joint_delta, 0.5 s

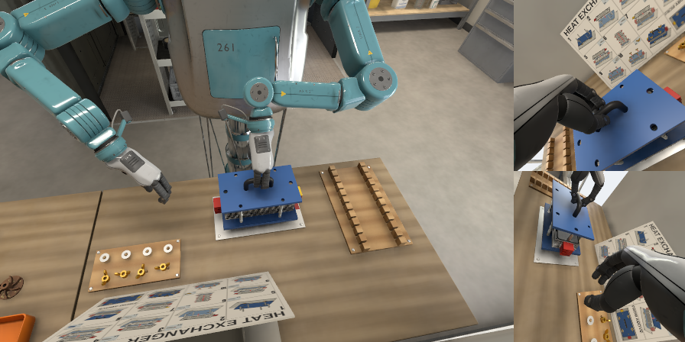R joints 51 72 -70 117 75 -42 -8, 398 -259 178, 0 0 -100, 64 77 0, 32, tips 15 23 125, 24 70 126, 6 70 125. L joints 61 15 -88 112 23 -99 94, 395 1 172, 0 0 -100, -100 -5 0, 2, tips 16 -40 123, 23 -57 125, 7 -57 125. Torso joints 458. Base. Camera 796 -80 733, -60 11 -79, 16 99 2

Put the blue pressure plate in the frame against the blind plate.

R499501500501499501501499t500500500i500500500m500500501 L478496482480468513518498t502488495i499508497m499506497 B500500500
